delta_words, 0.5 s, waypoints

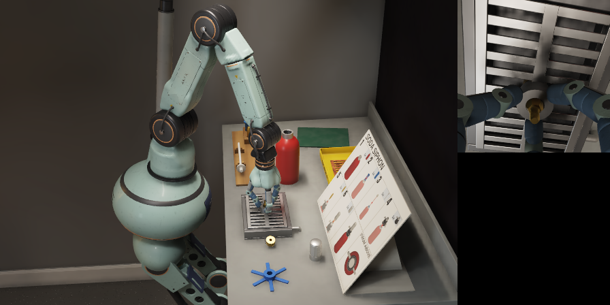R 62 1069 1427, -1 100 2, 94 2 -34, 26, tips 0 -20 146, 19 11 146, -19 11 145. Base. Camera 1124, -3 52 85, 100 5 0

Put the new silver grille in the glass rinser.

R down 10 tipaway 0 close 13t500502499i496497498m504498498 B500500500
